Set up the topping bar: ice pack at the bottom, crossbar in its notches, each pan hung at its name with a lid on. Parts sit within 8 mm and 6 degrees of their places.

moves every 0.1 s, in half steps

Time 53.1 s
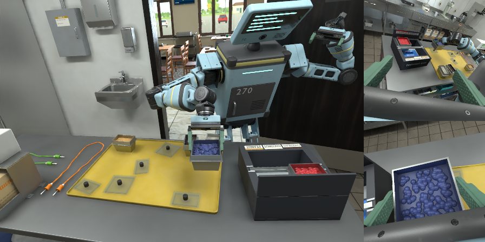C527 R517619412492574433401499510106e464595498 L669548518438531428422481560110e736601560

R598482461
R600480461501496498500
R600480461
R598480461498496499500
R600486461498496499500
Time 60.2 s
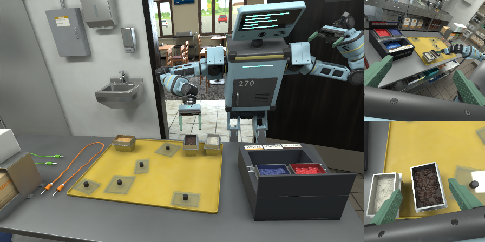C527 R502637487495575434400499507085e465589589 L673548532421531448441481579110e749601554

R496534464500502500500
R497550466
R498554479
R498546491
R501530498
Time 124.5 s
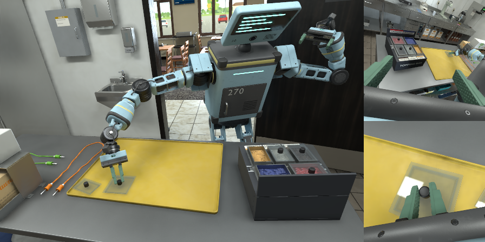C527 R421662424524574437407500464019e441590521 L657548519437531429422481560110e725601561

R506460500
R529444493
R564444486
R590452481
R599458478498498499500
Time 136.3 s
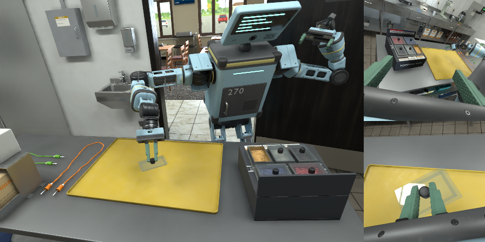C527 R464634421507573432401498487018e438581531 L657548519437531429422481560110e725601561

R606486500501464498500
R606486500500464500500
R606486500500464500500
R606484500500464500500
R606486500500464500500e514510456
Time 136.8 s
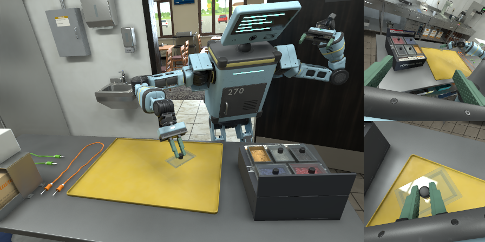C527 R493630420530573439411499454018e440585522 L657548519437531429422481560110e725601561

R606486500498464499500
R606484500498462499500
R605488504500462500500
R603486501500464500500
R603484501500464500500
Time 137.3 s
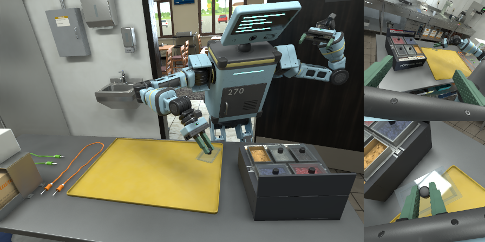C527 R522626420550573452432498427018e447589507 L657548519437531429422481560110e725601561

R603486503501464498500
R603488503501466498500
R603488503500466500500
R605488502498468499500e559506437
R605492502498476499500e562502440
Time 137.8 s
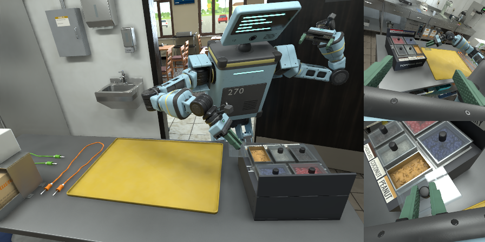C527 R548623421562572470457499410018e461593490 L657548519437531429422481560110e725601561

R599498500500484500500
R579510501500490500500
R554514500
R527510499
hold
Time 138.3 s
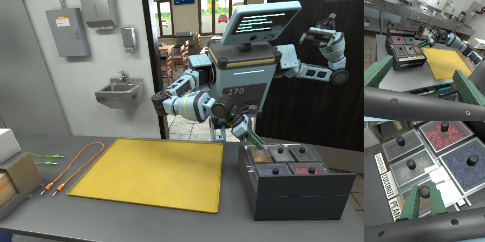C527 R570625421565572476468498405018e473595480 L657548519437531429422481560110e725601561

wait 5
R498500499
hold
hold
hold
R499504502502500507500
R499510502501500511500
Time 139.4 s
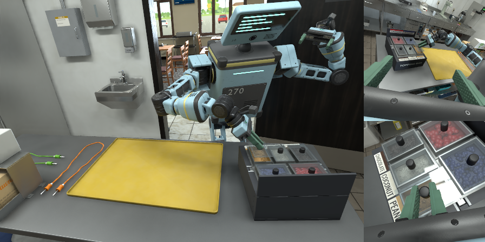C527 R569625421564574477468498405018e473594480 L657548519437531429422481560110e725601561

R502518501500500508500
R501524502501498504500
R499524502
R500518500500500500500
hold
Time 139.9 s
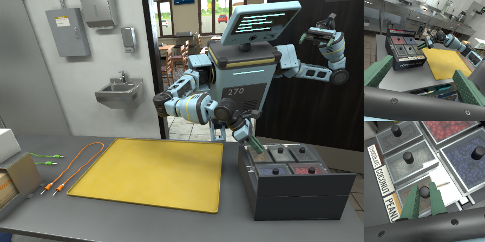C527 R569630421561576478468497405018e474595479 L657548519437531429422481560110e725601561

hold
R501504498
hold
R500504500499500502514
hold
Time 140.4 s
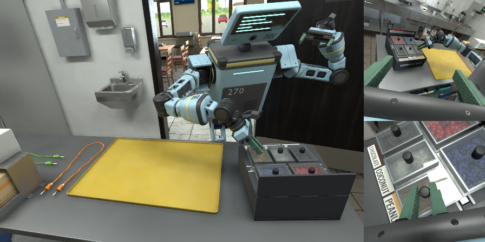C527 R569631421561576478468498405027e474596479 L657548519437531429422481560110e725601561

hold
hold
R500494500
R500474500
R499450504
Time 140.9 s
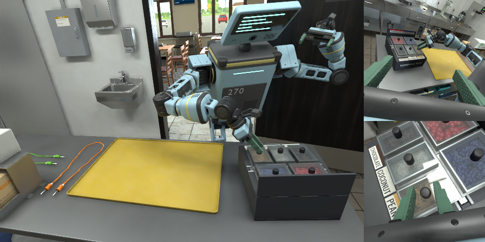C527 R569627421560576478468497405032e474595479 L657548519437531429422481560110e725601561

R491436526
R481436555500500500514
R472442573
R470450581500500500519e448470538
R468454585
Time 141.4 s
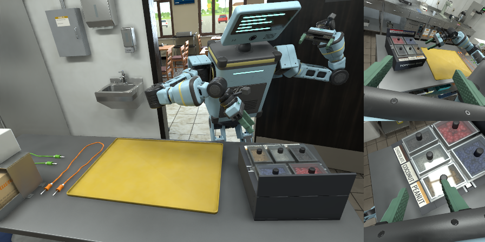C527 R563611438561576477468497405061e465587485 L657548519437531429423481560110e725601561

R470456587502500501516
R470460587
R471462583500498500505
R475470568
R482480549
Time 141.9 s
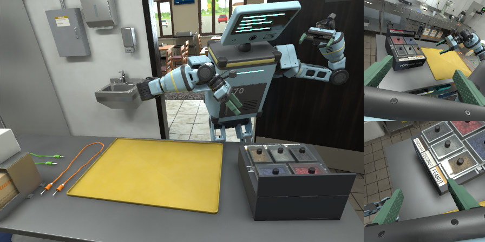C527 R556601458561576477468497405080e454582496 L657548520437531429423481560110e725601561

R491490526
hold
hold
hold
hold
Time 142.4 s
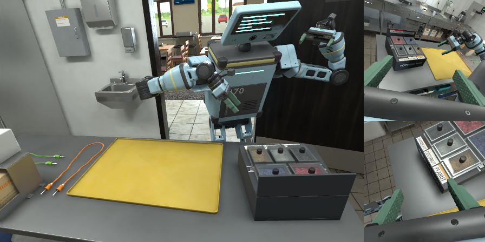C527 R555600461561576477468497405080e452581498 L657548519437531429422481560110e725601561

hold
hold
hold
hold
hold
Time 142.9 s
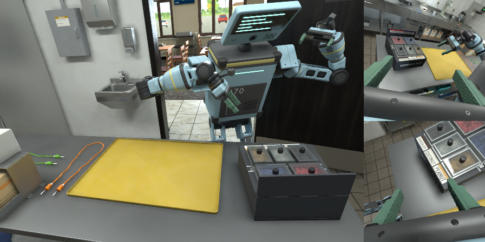C527 R555600461561576477468497405080e452581498 L657548519437531429422481560110e725601561

done
